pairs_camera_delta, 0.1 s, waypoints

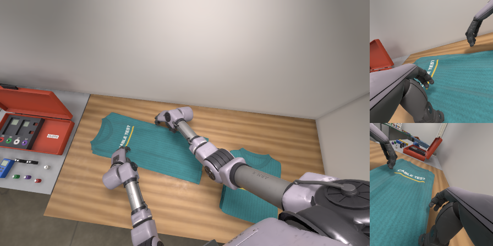R -123 19 952, -10 48 87, -89 -44 15, 65, tips 15 6 124, 24 87 125, 5 87 125, -14 87 122, -36 87 109. L -302 186 887, 14 26 96, 46 83 -30, 65, tips 15 -7 124, 24 -87 125, 5 -87 125, -14 -87 122, -37 -89 109. Base. Camera 1755, 0 -36 -93

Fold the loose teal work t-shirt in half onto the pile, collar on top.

R: position x=+0 y=-1 z=+0 rotation rx=-0.2 ry=+0.3 rz=+0.7 grip=+1 thumb thumb_x=+0 thumb_y=-1 thumb_z=+0 index index_x=+0 index_y=+0 index_z=+0 middle middle_x=+0 middle_y=+0 middle_z=+0 ring ring_x=+0 ring_y=-1 ring_z=+1 little little_x=+1 little_y=-1 little_z=+0 | L: position x=+0 y=-1 z=+0 rotation rx=-0.1 ry=-0.1 rz=+0.0 grip=-1 thumb thumb_x=+0 thumb_y=+0 thumb_z=+0 index index_x=+0 index_y=+0 index_z=+0 middle middle_x=+0 middle_y=+1 middle_z=+0 ring ring_x=+0 ring_y=+0 ring_z=+0 little little_x=+0 little_y=+1 little_z=+0 | base forward=+19 left=-113 turn_left=+11.9
